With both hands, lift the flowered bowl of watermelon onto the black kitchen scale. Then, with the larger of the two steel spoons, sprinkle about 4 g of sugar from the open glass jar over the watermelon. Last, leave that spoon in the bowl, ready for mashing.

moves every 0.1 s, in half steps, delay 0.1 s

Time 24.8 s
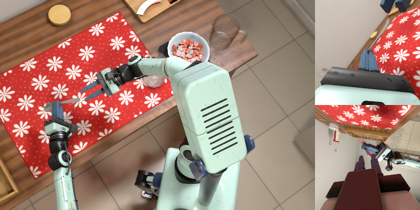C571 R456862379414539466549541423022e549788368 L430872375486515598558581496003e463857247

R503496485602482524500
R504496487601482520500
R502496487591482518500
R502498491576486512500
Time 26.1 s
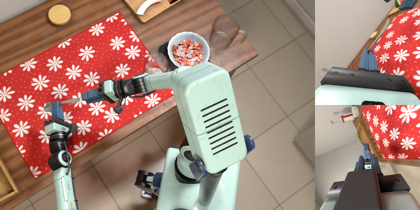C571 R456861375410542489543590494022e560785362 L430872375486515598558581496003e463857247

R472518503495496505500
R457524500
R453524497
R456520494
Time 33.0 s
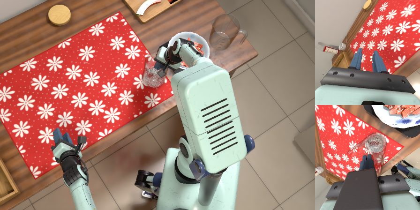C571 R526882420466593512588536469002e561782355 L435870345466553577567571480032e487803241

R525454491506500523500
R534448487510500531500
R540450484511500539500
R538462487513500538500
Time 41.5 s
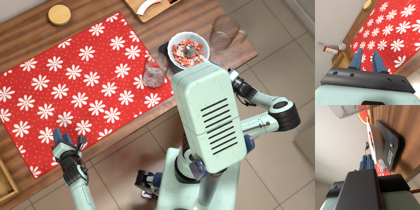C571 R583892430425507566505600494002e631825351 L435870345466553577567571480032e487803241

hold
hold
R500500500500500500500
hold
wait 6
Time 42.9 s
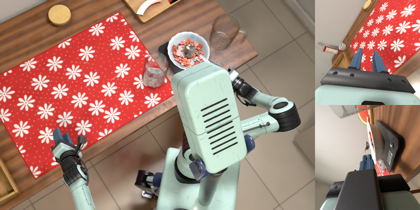C571 R583892430425507566505600495002e632825350 L435870345466553577567571480032e486803241

hold
hold
hold
hold
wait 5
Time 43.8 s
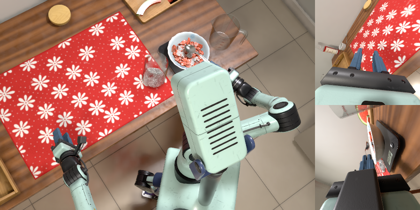C571 R583892430425507566505600495002e632825350 L435870345466553577567571480032e486803241

hold
hold
hold
hold
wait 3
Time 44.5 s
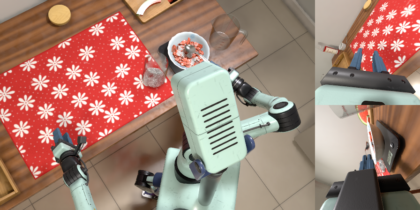C571 R583892430425507566505600495002e632825350 L435870345466553577567571480032e486803241

hold
hold
hold
hold
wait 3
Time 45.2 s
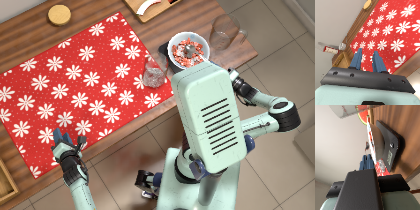C571 R583892430425507566505600495002e632825350 L435870345466553577567571480032e486803241

hold
hold
hold
hold
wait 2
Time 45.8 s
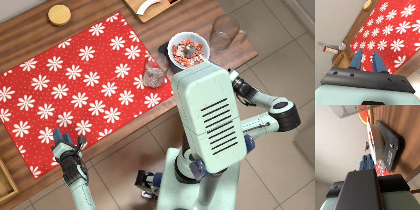C571 R583892430425507566505600495002e632825350 L435870345466553577567571480032e486803241

hold
hold
hold
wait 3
R500508500
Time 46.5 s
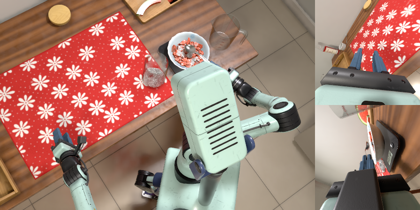C571 R583892430425507566505600495002e632825350 L435870345466553577567571480032e486803241

R500518500
R500526500
R500526500
hold
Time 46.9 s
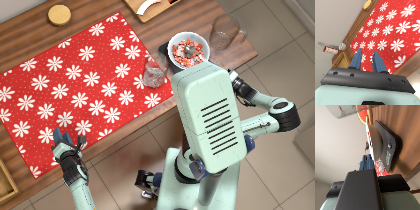C571 R583894430425507566505600495002e633827351 L435870345466553577567571480032e486803241

hold
hold
R500502500
hold
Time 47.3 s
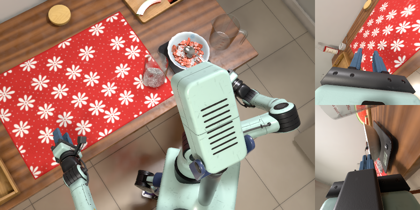C571 R583896430425507566505600495002e633829351 L435870345466553577567571480032e486803241

hold
hold
hold
hold
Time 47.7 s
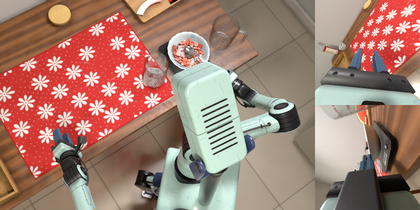C571 R583896430425507566505600495002e633830351 L435870345466553577567571480032e486803241

hold
hold
R500500500500500498521
hold
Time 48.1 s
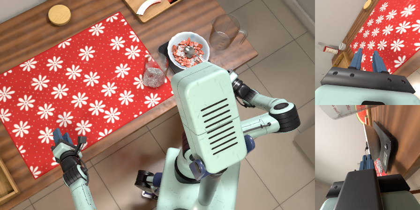C571 R583896430425507566505600495002e633830351 L435870345466553577567571480032e486803241

hold
hold
R500500500500500500537
hold
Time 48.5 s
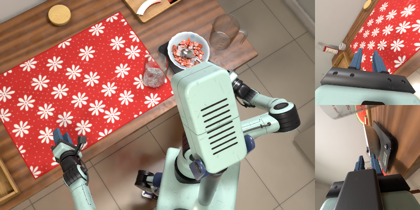C571 R583896430425507566506600495023e633829351 L435870345466553577567571480032e486803241

hold
hold
R505500495
R521502482
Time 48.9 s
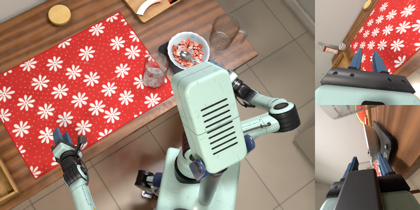C571 R583896430425507566506600495060e633829351 L435870345466553577567571480032e486803241

R538502466
R556498453498500498500
R559484448495500493500e484456470
R549450458485500485500
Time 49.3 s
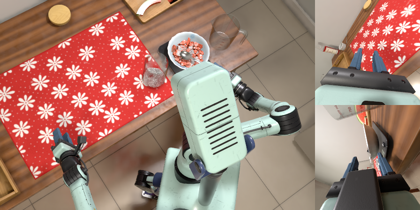C571 R588897425425508566506600495060e634828347 L435870345466553577567571480032e486803241

R535422469477500474500
R524402477472500469500
R519406482472500469500
R514422485477500474500e379392517
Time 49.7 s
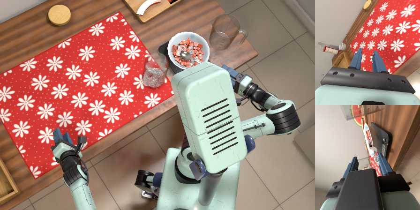C571 R595888420427521565516598486060e622808344 L435870345466553577567571480032e487803241

R509446492482500481500
R506470497
R502486500
hold
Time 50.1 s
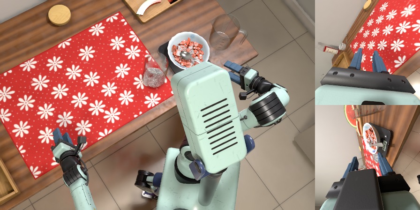C571 R597875417432541560531591473060e604793347 L435870345466553577567571480032e487803241

hold
hold
hold
hold
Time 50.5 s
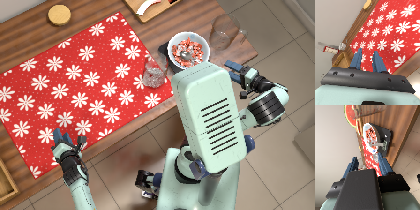C571 R597875417432541560531591472060e604793347 L435870345466553577567571480032e487803241

hold
hold
hold
hold
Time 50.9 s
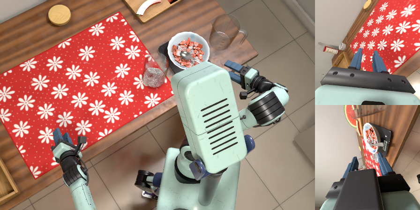C571 R597875417432541560531591473060e604793347 L435870345466553577567571480032e487803241

hold
hold
hold
hold
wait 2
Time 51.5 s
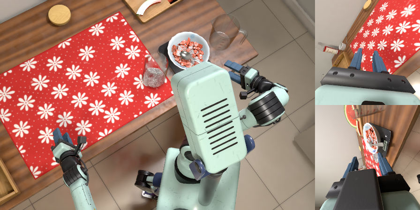C571 R597875417432541560531591473060e604793347 L435870345466553577567571480032e487803241

hold
hold
hold
hold
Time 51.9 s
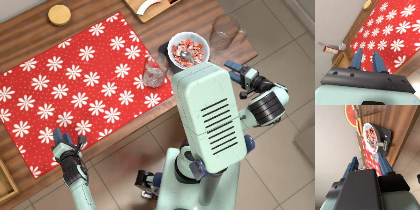C571 R597875417432541560531591473060e604793347 L435870345466553577567571480032e487803241

hold
hold
hold
hold
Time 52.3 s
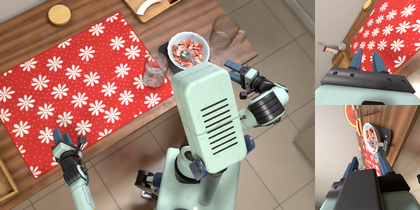C571 R597875417432541560531591473060e604793347 L435870345466553577567571480032e487803241

hold
hold
hold
hold
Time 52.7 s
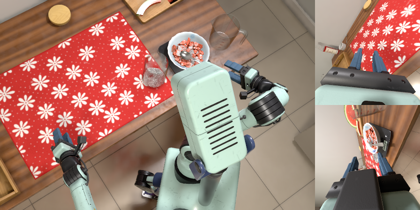C571 R597875417432541560531591473060e604793347 L435870345466553577567571480032e487803241

hold
hold
hold
hold
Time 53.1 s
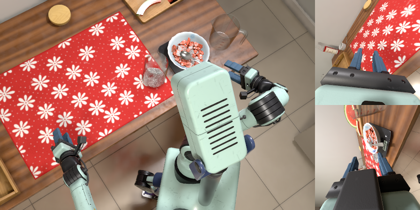C571 R597875417432541560531591473060e604793347 L435870345466553577567571480032e487803241

hold
hold
hold
hold
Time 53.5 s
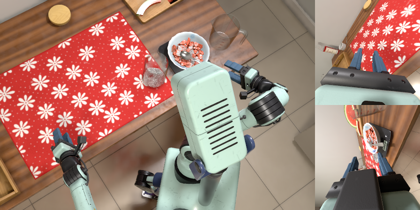C571 R597875417432541560531591473060e604793347 L435870345466553577567571480032e487803241

hold
hold
hold
hold
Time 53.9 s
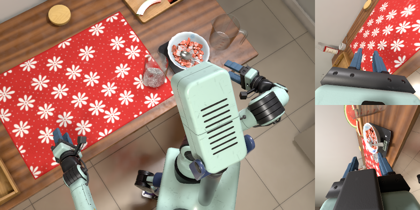C571 R597875417432541560531591473060e604793347 L435870345466553577567571480032e487803241

hold
hold
hold
hold
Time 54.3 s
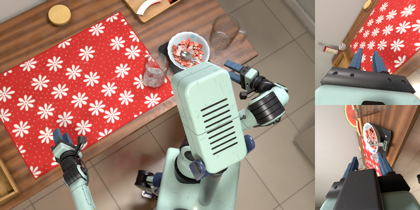C571 R597875417432541560531591473060e604793347 L435870345466553577567571480032e487803241

hold
hold
hold
hold
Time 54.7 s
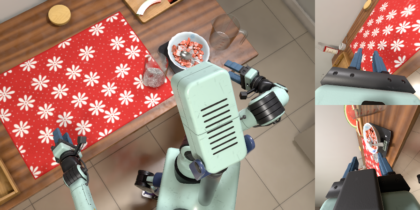C571 R597875417432541560531591473060e604793347 L435870345466553577567571480032e487803241

hold
hold
hold
hold
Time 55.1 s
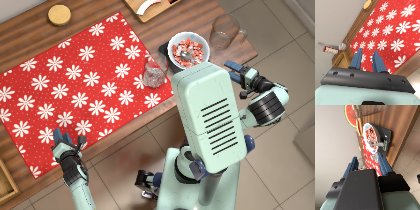C571 R597875417432541560531591473060e604793347 L435870345466553577567571480032e487803241

hold
hold
hold
hold
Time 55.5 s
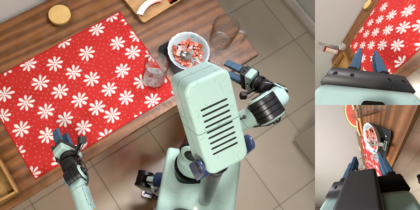C571 R597875417432541560531591473060e604793347 L435870345466553577567571480032e487803241

hold
hold
hold
hold
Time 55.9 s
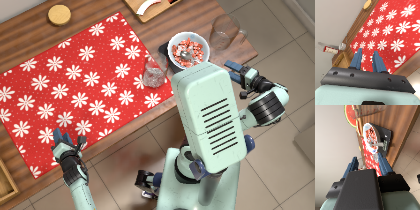C571 R597875417432541560531591473060e604793347 L435870345466553577567571480032e487803241

hold
hold
hold
hold
hold
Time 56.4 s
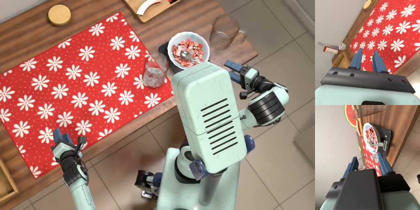C571 R597875417432541560531591473060e604793347 L435870345466553577567571480032e487803241

hold
hold
hold
hold
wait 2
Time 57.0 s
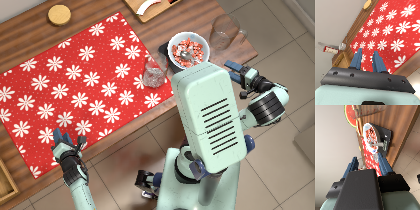C571 R597875417432541560531591473060e604793347 L435870345466553577567571480032e487803241

done
